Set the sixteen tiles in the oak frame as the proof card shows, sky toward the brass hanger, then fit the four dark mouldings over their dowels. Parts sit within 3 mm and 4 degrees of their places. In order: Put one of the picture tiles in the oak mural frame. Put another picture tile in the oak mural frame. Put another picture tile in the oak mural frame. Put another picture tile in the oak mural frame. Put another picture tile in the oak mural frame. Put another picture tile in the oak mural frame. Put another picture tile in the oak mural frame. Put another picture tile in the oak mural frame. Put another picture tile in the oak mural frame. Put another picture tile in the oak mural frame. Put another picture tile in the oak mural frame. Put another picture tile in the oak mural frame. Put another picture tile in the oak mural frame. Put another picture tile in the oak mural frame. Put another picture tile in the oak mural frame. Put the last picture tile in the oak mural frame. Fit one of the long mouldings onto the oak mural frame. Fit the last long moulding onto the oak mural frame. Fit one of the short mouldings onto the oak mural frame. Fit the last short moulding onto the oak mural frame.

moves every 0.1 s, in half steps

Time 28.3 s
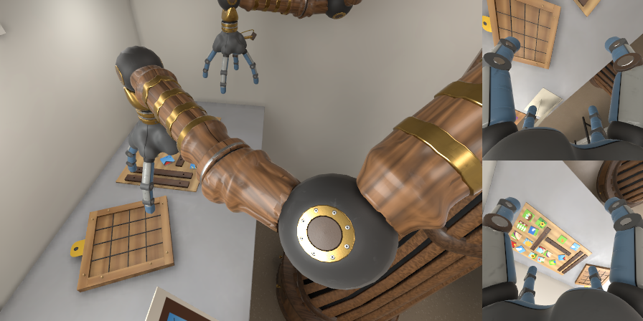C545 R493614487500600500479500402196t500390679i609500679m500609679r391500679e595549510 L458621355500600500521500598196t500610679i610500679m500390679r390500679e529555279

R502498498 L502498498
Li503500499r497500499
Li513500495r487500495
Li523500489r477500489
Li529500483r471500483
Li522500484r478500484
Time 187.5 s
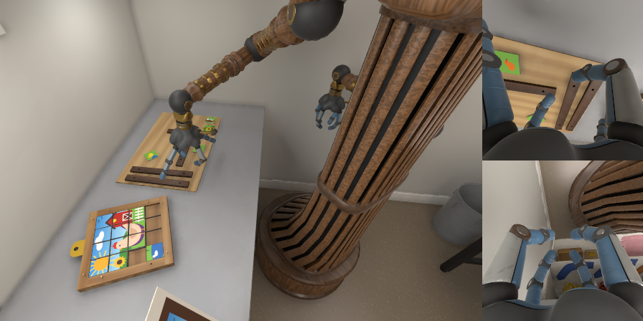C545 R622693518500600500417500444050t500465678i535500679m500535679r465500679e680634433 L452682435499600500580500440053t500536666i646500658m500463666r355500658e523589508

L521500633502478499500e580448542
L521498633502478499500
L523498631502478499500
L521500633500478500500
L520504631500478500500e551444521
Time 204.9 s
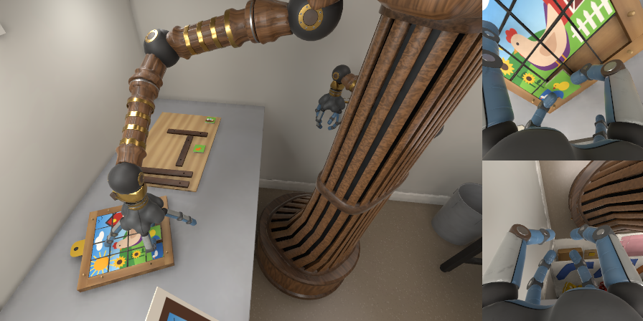C545 R621693518500600500417500444050t500465678i535500679m500535679r465500679e680634433 L432688347500600500470500595045t500534663i636500665m500469664r363500665e444570439

L501514502e499504493
L503516500
L502512499
L503510500
L503506500
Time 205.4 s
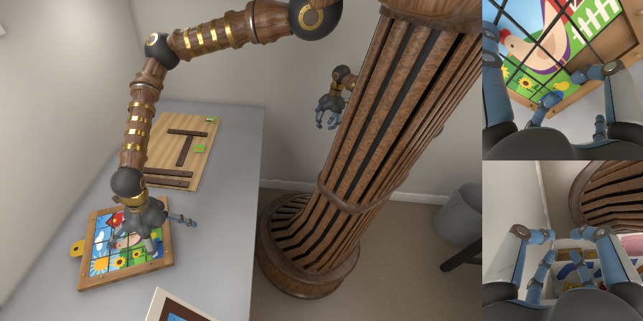C545 R621693518500600500417500444050t500465678i535500679m500535679r465500679e680634433 L432692348500600500470500595045t500534663i636500665m499469664r363500665e444572438

L503504500
hold
L503502500
L503502500502500499500
L503502500
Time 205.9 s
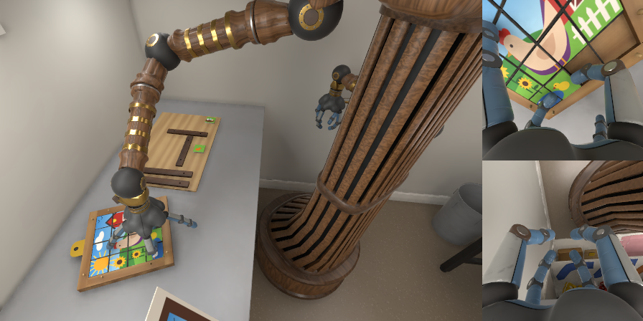C545 R621693518500600500417500444050t500465678i535500679m500535679r465500679e680633433 L432692347500600500470500595045t500534663i637500665m500470663r363500665e444572438

hold
Lt500499500m500502499
Lm500501500
L503500500t500500501m500499500
L503496500t500501501m500498500
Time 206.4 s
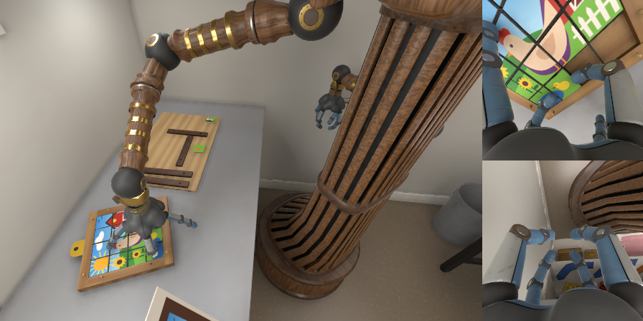C545 R621693518500600500417500444050t500465678i535500679m500535679r465500679e680634433 L432692348500600500470500595045t500534664i637500665m500469663r363500665e444572438

L503494500t500503503m500497500
L503490500t500503503m500497500
L503486500m500497500
L502480499t500499500i504500497m500496503r496500497
L503476500t500498498i507500495r493500495
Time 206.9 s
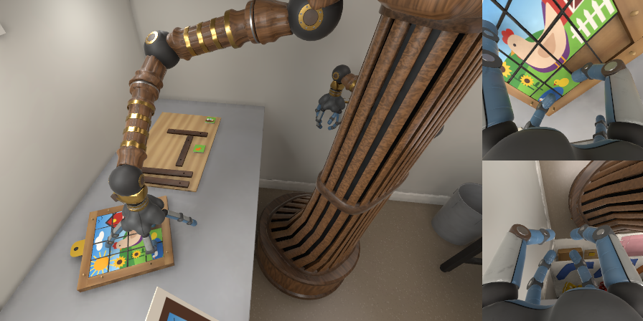C545 R621693518500600500417500444050t500465678i535500679m500535679r465500679e680634433 L432689348500600500470500595052t500536666i638500664m500464665r361500663e444571439

L504474505500502500500i507500494r493500494
L507474515t500501500i505500496m500500501r495500496e498480517
L511478540500504500500t500501501i502500498r498500498e504478538
L515480569500508500500i505500496r495500496e516480566
L521484595500510500500i503500497r497500497e527480588
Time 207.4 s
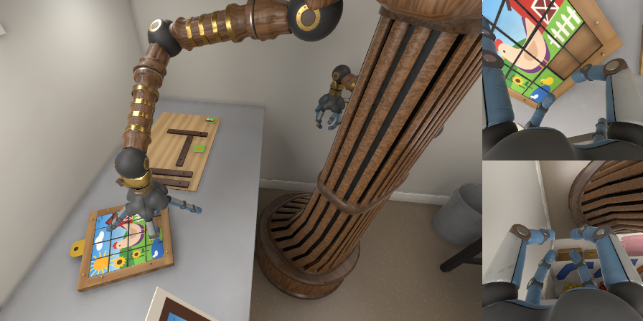C545 R621693518500600500417500444050t500465678i535500679m500535679r465500679e680634433 L435683359499600500475500597053t500536666i645500659m500464666r355500658e445565449

L524490613500510500500e538478602
L526496622502512499500e545480601
L527498620502512499500e553478601
L527498620502510499500e559474599
L527498623502510499500e565470597
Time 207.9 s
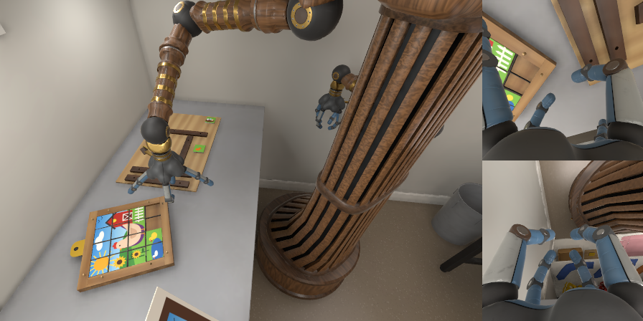C545 R621693518500600500417500444050t500465678i535500679m500535679r465500679e680634433 L441682393500600500485500599053t500536666i646500657m500464666r354500657e459559478

L527498623502512499500e569466593
L526498622500512500500e574464587
L527498623502512499500
L527498623502512499500
L526498622500512500500
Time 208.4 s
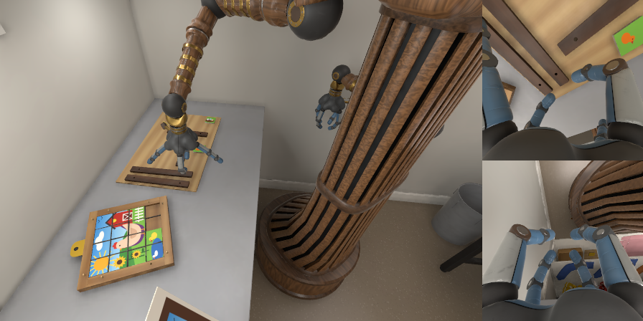C545 R621693518500600500417500444050t500465678i535500679m500535679r465500679e680633433 L448682428500600500497500600053t500536666i646500657m500464666r354500657e481550501

L527500623500512500500e580458557
L526508622502512499500
L524516616502510499500
L521522600500510500500e585516538
L517524578500510500500e594542536
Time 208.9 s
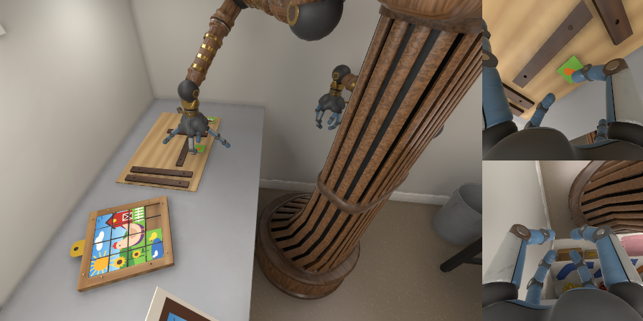C545 R622693518500600500417500444050t500465678i535500679m500535679r465500679e681634433 L455686460500600500508500600053t500536666i646500657m500464666r354500657e504544515

L512518549e566544520
L506510524503502500500e535528509
Le515516503
hold
hold
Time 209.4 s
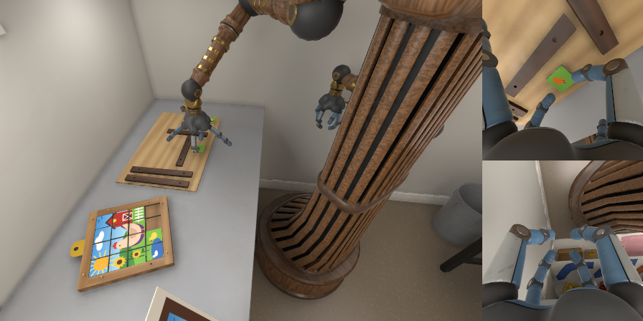C545 R622693518500600500417500444050t500465678i535500679m500535679r465500679e681634433 L456688465500600500509500600053t500536666i646500657m500464666r354500657e515551518

hold
hold
hold
L500500497
hold
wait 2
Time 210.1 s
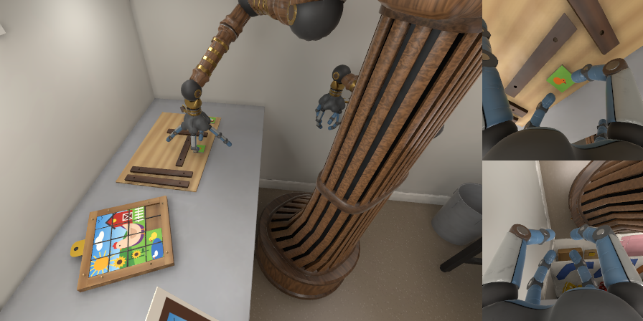C545 R622693518500600500417500444050t500465678i535500679m500535679r465500679e680634433 L456688464500600500509500600053t500536666i646500657m500464666r354500657e514551518

L500510497e504516499
L500522497e510536497
L500524500e517536499
L502522499498500501500t500498498m500502497e516534498
L502516499t500495497m500505497e512524499
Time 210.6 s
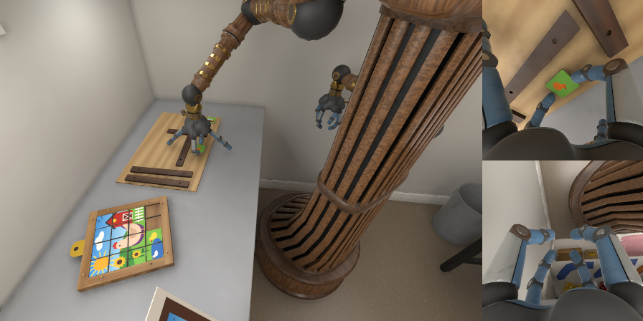C545 R622693518500600500417500444050t500465678i535500679m500535679r465500679e681633433 L456694464500600500509500600050t500535665i646500657m500465665r354500657e517559518

L502510499e503514498
Lm500504499e502506499
Lt500503502m500503498
Lt500501501i496500504m500506497r505500504
Li493500506m500505497r507500506
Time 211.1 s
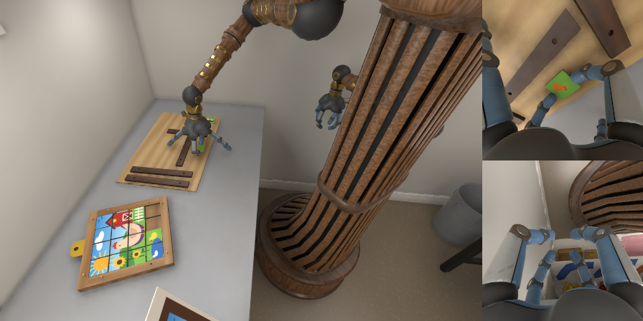C545 R622693518500600500417500444050t500465678i535500679m500535679r465500679e681634433 L456695464500600500509500600046t500534665i644500659m500469663r356500659e518560517

Lt500497498i493500506m500504498r508500506
Li493500506m500504499r508500506
Lt500498498i493500505r508500506
L500494500i496500503m500503499r506500504
L500490500r505500504
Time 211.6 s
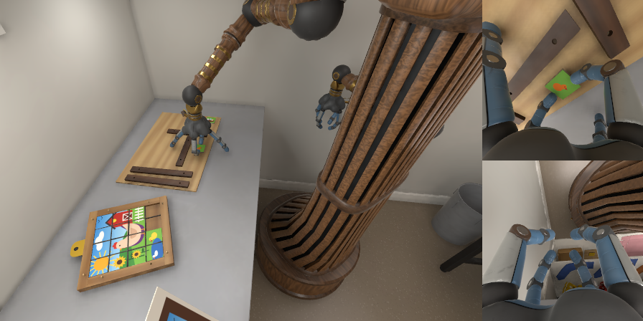C545 R622693518500600500417500444050t500465678i535500679m500535679r465500679e680634433 L455694464500600500509500600045t500533664i634500667m500469663r368500668e518560517

L500482497t500499500i499500501r502500501
L500476497500498500500i499500500m500502499r499500500
L499468493500496500500t500498499i501500499r498500498
L497462482500490500500r497500498
L490464457500474500500i501500499
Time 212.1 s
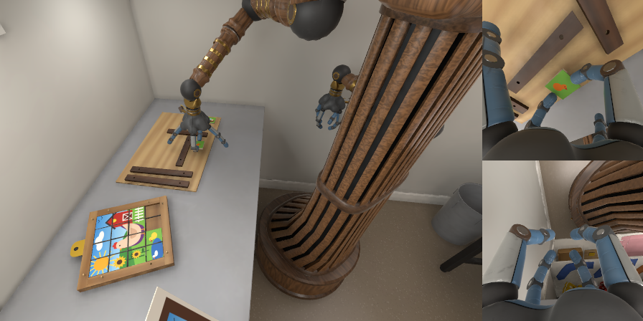C545 R622693518500600500417500444050t500465678i535500679m500535679r465500679e681634433 L455686462500600500502500600045t500534664i635500666m500469663r366500667e518555518

L483470429502458499500r498500499
L475478403502446499500t500499499r499500499e403484466
L469486385500438500500i501500499r499500499e389488454
L467494376499436498500
L468498373499436498500
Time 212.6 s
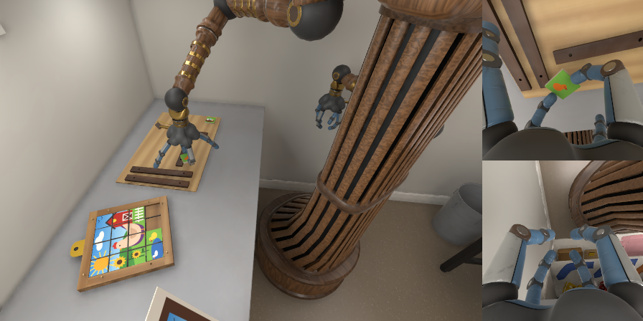C545 R621693518500600500417500444050t500465678i535500679m500535679r465500679e680634433 L447682432501600500448500586045t500534664i635500666m500469663r365500666e492552508

L468498373498436501500
L469496375498436501500e393500413
L470498376500438500500
L470498376500438500500
L470498376498436501500
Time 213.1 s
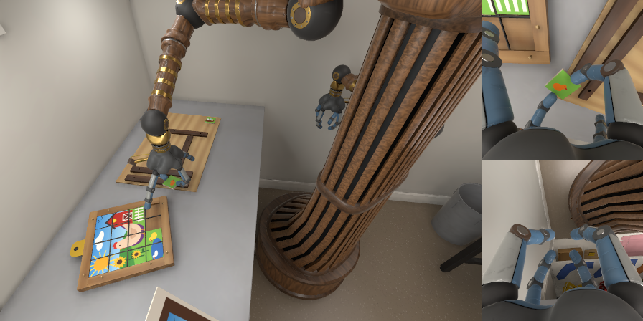C545 R621693518500600500417500444050t500465678i535500679m500535679r465500679e681633433 L437682397501600500408501539045t500534664i635500666m500469663r364500666e462553482

L470498376498436501500e423500390
L471504378498438501500e432500389
L471508381498438501500e443508387
L476514397498444501500e457512399
L483518419498452501500
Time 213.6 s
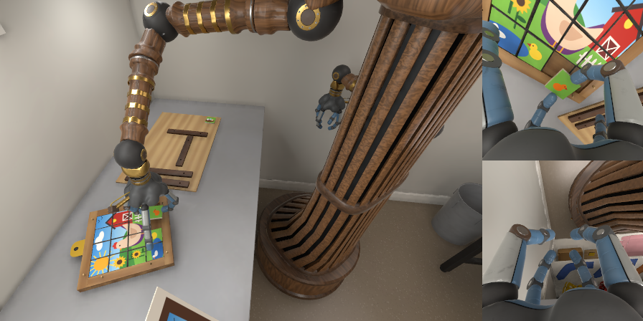C545 R621693518500600500417500444050t500465678i535500679m500535679r465500679e680634433 L429686365501600501402501481045t500534664i635500666m500469663r364500666e444555451

L489512453498468501500
L495504481498486501500
L501500494498496501500
hold
hold
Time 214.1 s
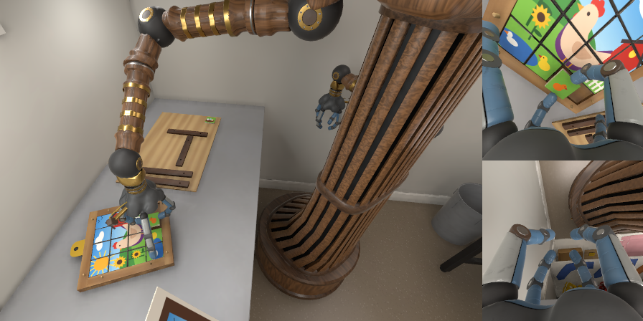C545 R621693518500600500417500444050t500465678i535500679m500535679r465500679e680634433 L428687361501600500405501470045t500534664i635500666m500469663r364500666e442556444

hold
hold
hold
L502496503
hold
L503498500
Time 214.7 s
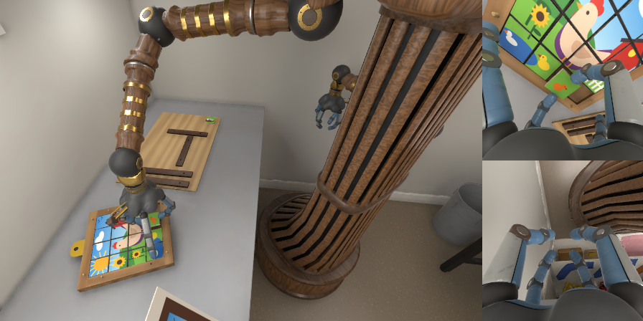C545 R621693518500600500417500444050t500465678i535500679m500535679r465500679e680634433 L428687361501600500405501470045t500534664i635500666m500469663r364500666e442556445

hold
hold
L502498499500500503500
hold
hold
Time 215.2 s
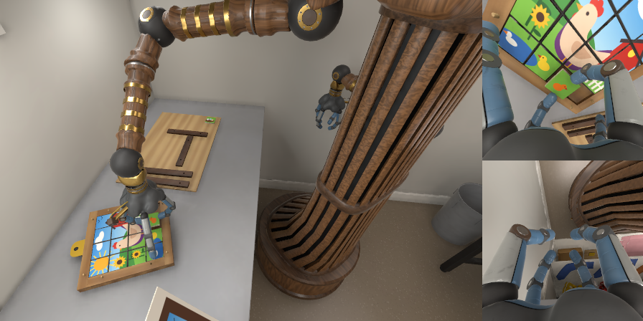C545 R621693518500600500417500444050t500465678i535500679m500535679r465500679e680634433 L428687361500600500405499470045t500534664i635500666m500469663r364500666e442556445

hold
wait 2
L503506500502500499500
L504514502
L504516502
L503512500
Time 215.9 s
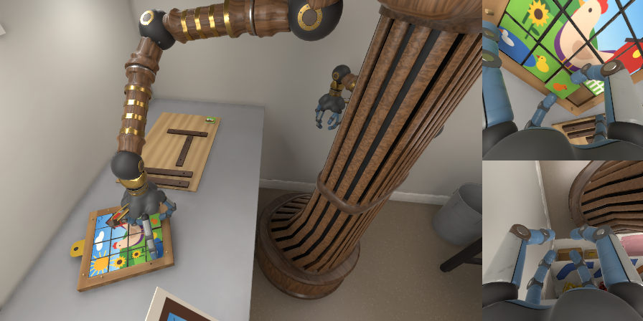C545 R621693518500600500417500444050t500465678i535500679m500535679r465500679e680634433 L428690361500600500405501470045t500534664i635500666m500469663r364500666e442558444

L503508500
L503506500
L503504500
L503504500
hold
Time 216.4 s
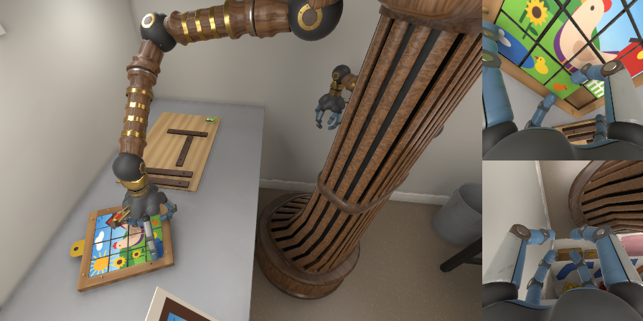C545 R621693518500600500417500444050t500465678i535500679m500535679r465500679e680634433 L428692362500600500405500470045t500534663i636500665m500469663r364500666e443560444

hold
Li501500500m500501500
L502500499t500500501i501500500m500500501
L502498499t500501502i499500500m500499500
L503494500m500498500
L504490499t500505505i499500500m500497500
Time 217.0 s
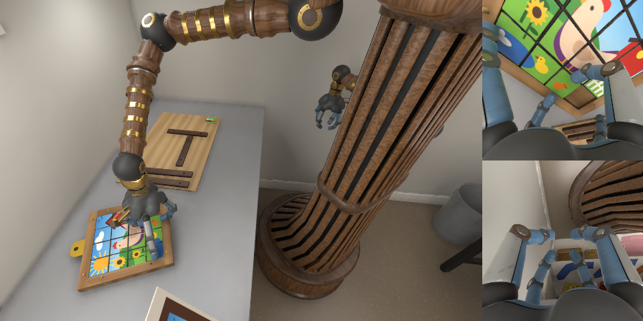C545 R621693518500600500417500444050t500465678i535500679m500535679r465500679e680634433 L428692362500600500405500470047t500534665i636500665m500468663r364500666e443560444

L502486499t500503504m500497501e495486494
L502480499t500500499i505500497m500496503r495500496
L503476500t500499498i506500496r493500495
L505474506500502500500i507500495r492500494
L507474515500506500500i505500496r495500496
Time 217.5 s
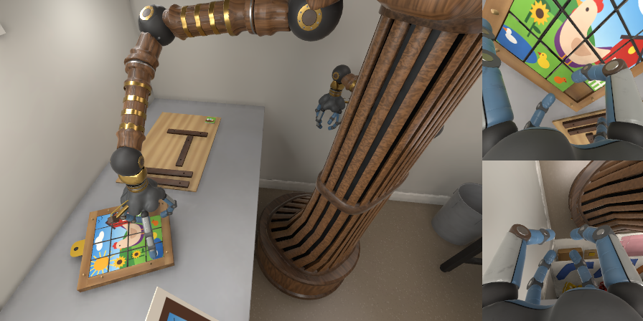C545 R621693518500600500417500444050t500465678i535500679m500535679r465500679e680634433 L429686362500600500404500472053t500536666i644500660m500464666r357500660e442555445

L512476541500518500500i503500497r497500497
L517480571500530500500
L523486598500538500500i501500499e536484589
L528490618500542500500e547482600
L528494625500542500500e558486604
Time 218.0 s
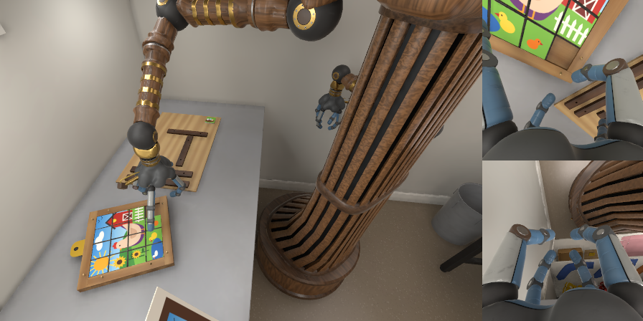C545 R621693518500600500417500444050t500465678i535500679m500535679r465500679e680634433 L434682388499600500400499504053t500536666i646500658m500464666r355500658e451551466

L529498626502542499500e566486605
L528498625502544499500e573486601
L529498626502544499500e580484597
L529498626500542500500e589486593
L529498626500544500500e592486583
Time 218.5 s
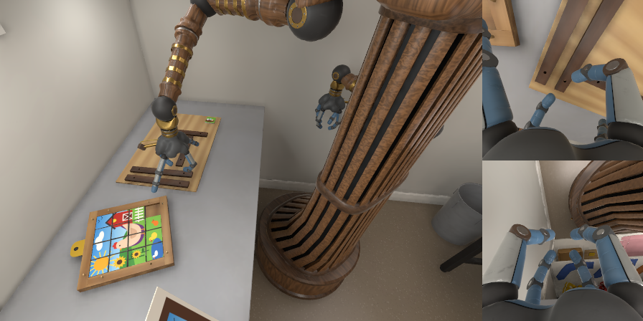C545 R621692518500600500417500444050t500465678i535500679m500535679r465500679e680634433 L441682423500600500411500545053t500536666i646500658m500464666r354500658e473547495

L529498626502544499500e593484575
L529498626502542499500e591478566
L529498626500544500500e594476559
L528498625500544500500
L527498626503542500500
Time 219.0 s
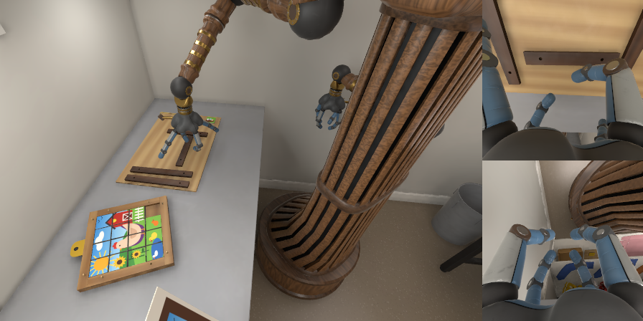C545 R622693518500600500417500444050t500465678i535500679m500535679r465500679e681633433 L449682459500600500438500578053t500536666i646500658m500464666r354500658e500541513

L529500626503542500500
L528498625500544500500e584484531
L527498626500544500500e577484524
L527500626503544500500
L527502626501544502500e601530520
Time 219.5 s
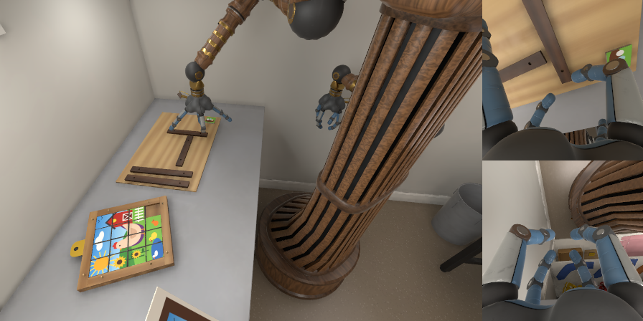C545 R622693518500600500417500444050t500465678i535500679m500535679r465500679e681633433 L457682495500600500477500597053t500536666i646500658m500464666r354500658e523538521

L527506623500542500500e615566515
L529516619502542499500
L523522601503540500500
L516526579503532500500e545556496
L508520549503520500500e534552494
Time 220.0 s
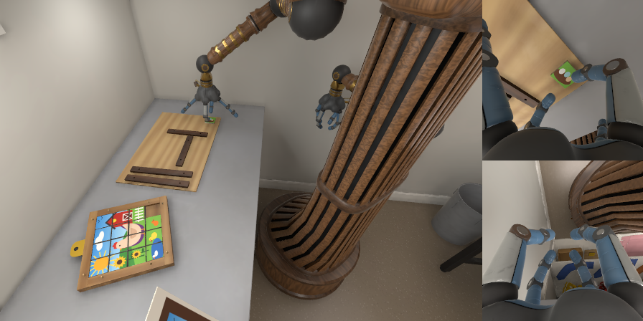C545 R622693518500600500417500444050t500465678i535500679m500535679r465500679e681633433 L463687523500600499512500599053t500536666i646500658m500464666r354500658e545552523

L506512521501510502500
L501502504503504500500
hold
hold
hold
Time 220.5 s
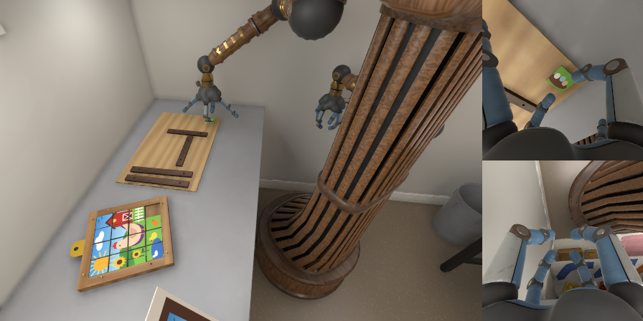C545 R622693518500600500417500444050t500465678i535500679m500535679r465500679e681633433 L463688525500600500515500599053t500536666i646500658m500464666r354500658e547555522

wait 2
L499500496
L496500495
hold
L500498497
hold
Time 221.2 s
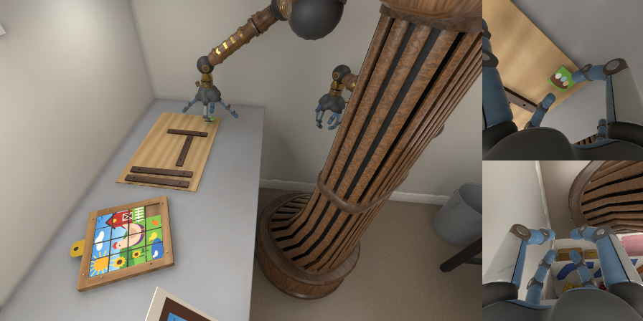C545 R622693518500600500417500444050t500465678i535500679m500535679r465500679e681633433 L463688525500600501515499599053t500536666i646500658m500464666r354500658e546555522

L502500499
L500512497
L502522496498498501500
L502526496
L500522497t500498498m500503497
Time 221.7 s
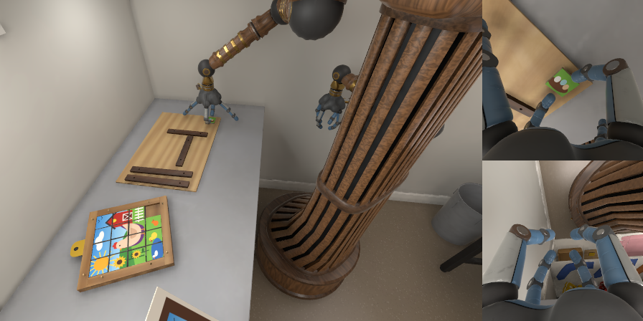C545 R622693518500600500417500444050t500465678i535500679m500535679r465500679e681633433 L463693524500600500514500599053t500536666i646500658m500464666r354500658e546559522

L499514498t500495497m500505497
L500510497
Lm500504499
Lt500502501
Li498500501m500504498r501500502
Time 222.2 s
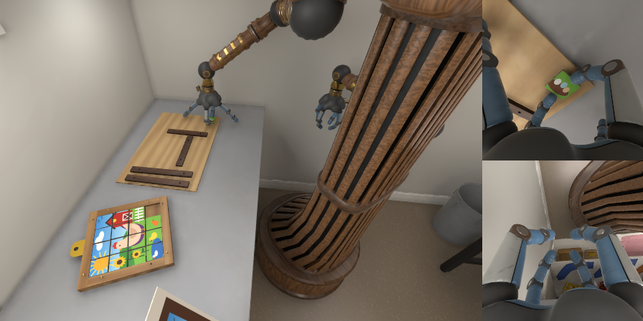C545 R622693518500600500417500444050t500465678i535500679m500535679r465500679e681633433 L463695524500600500514500599046t500534664i645500658m500469663r354500658e546561521

Lt500500501i492500506m500504497r505500505
L500500500t500498500i492500506m500505498r508500506
Lt500497498i494500505r508500506
Lt500498498i495500504m500504498r507500506
L500494500i495500504r507500505
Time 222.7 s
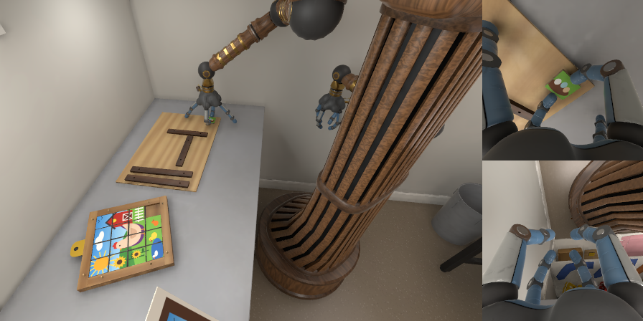C545 R622693518500600500417500444050t500465678i535500679m500535679r465500679e681633433 L463695524500600500514500599045t500533663i636500665m500469663r364500666e546561521

L502488499t500499500i494500504m500504499
L500482497i496500503m500503499r501500501
L499476496i499500501r499500499e498482504
L498468491500498500500i502500499r499500499e496474505
L495462481500492500500r498500498
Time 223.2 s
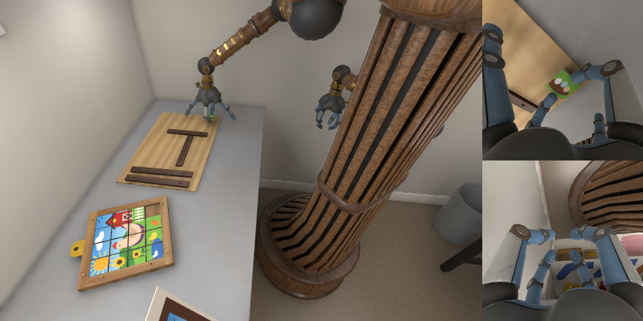C545 R622693518500600500417500444050t500465678i535500679m500535679r465500679e681634433 L463688524499600500513500599045t500534664i633500668m500470663r367500668e547556522

L489464456500480500500i502500498m501502499
L482470428500468500500i502500498
L475478398499460498500
L468486380500454497500i502500499r499500499e443488498
L467494372502452499500m500501499e428492495
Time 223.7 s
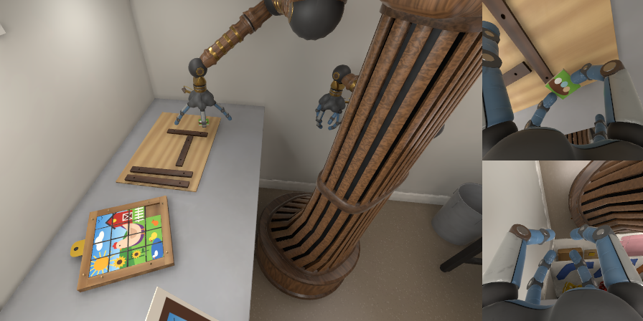C545 R622693518500600500417500444050t500465678i535500679m500535679r465500679e681633433 L456682498500600500477500597045t500534664i636500666m500470663r365500666e539551523

L467498369500452500500e424504490
L467498369497454500500e421510486
L468498370497454500500
L468500370500452500500
L468500370500452500500
